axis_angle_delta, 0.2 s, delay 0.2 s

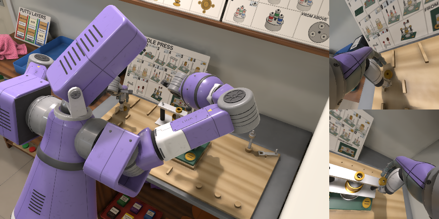R 489 -178 231, -1 -1 -100, 96 -28 -1, 31, tips 15 23 125, 24 69 125, 6 69 125, -10 41 61. L 560 236 49, 0 0 -100, -91 -41 0, 54, tips 15 -12 125, 23 -81 126, 7 -81 126, -10 -41 66. Base. Camera -414 -585 1100, 65 39 -65, 52 -85 1

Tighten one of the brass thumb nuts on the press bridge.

right position: -0.1 -0.1 0.0; rotation: 0.02 -0.01 1.00 44.5; gripper: 3.1; thumb: 0.0 0.1 0.0; index: 0.0 0.0 0.0; middle: 0.0 0.0 0.0; ring: 0.0 -0.1 0.4
left position: 0.0 0.0 -0.1; rotation: 0.66 0.74 0.16 0.1; gripper: 5.4; thumb: 0.0 0.0 0.0; index: 0.0 0.0 0.0; middle: 0.0 0.0 0.0; ring: 0.0 0.0 0.0
base: 0.0 0.0 0.0
